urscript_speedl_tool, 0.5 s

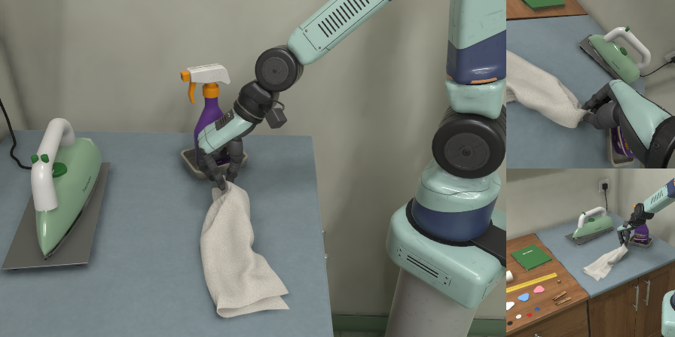R -57 570 773, 4 100 0, -99 4 -16, 0, tips 13 36 125, 25 50 126, 3 50 125, -10 43 56, -22 41 51. Camera 635, 0 57 82, 100 0 0

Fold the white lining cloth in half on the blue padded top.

speedl(in_tool([-0.021, 0.044, 0.036, -0.02, 0.00, -0.13]), a=5)
rq_move(255)
set_thumb([0.000, 0.000, 0.000])
set_index([0.000, 0.000, 0.000])
set_middle([0.000, 0.000, 0.000])
set_ring([0.000, 0.000, 0.000])
set_little([0.000, 0.000, 0.000])
